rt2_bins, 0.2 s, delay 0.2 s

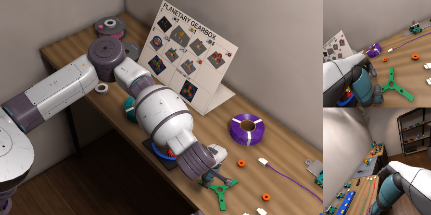R 647 -413 274, 77 14 -62, 16 -99 -2, 119, tips 21 -14 152, 30 130 154, 6 130 155. L 761 -24 60, 2 3 -100, -78 -63 -3, 16, tips 24 -32 133, 26 -82 135, 8 -54 93. Base. Camera 318 -625 1143, 27 63 -72, 92 -39 0

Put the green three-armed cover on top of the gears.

0 128 128 128 128 128 128 0 128 128 128 128 128 128 128 128 128 129 125 118 126 128 130 225 128 128 128 128 126 129 128 128 128 128 128 128
